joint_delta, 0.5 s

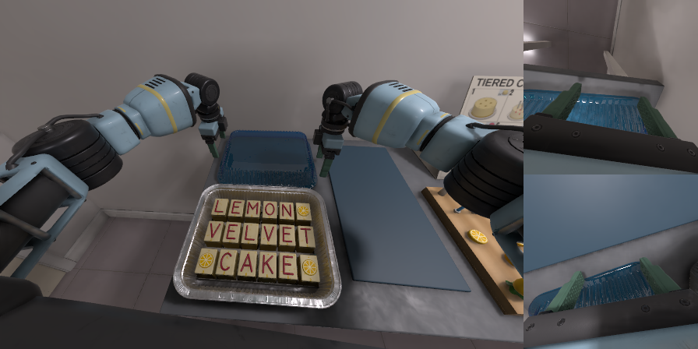R joints 121 14 -95 51 -84 91 -52, 645 -140 37, -11 0 -99, -99 2 11, 89. L joints 115 21 -82 49 79 -84 -62, 705 224 35, 12 -1 -99, 99 -1 12, 90. Torso joints 342. Base. Head 7 48. Camera 214 9 440, 66 8 -74, 12 -99 0

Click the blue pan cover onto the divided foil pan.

R483492496489494487498500 L486496499496492516498500 B500500500 E499500
